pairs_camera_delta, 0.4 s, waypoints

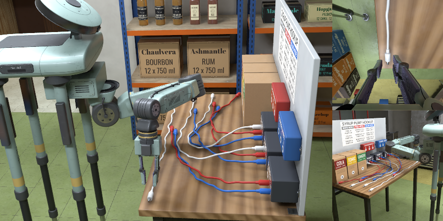R -56 234 1438, 3 97 23, 99 1 -14, 27. Base. Camera 889, -5 -90 -42

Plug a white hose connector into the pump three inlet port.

position x=+4 y=+43 z=+20 | base forward=+0 left=+0 turn_left=+0.0
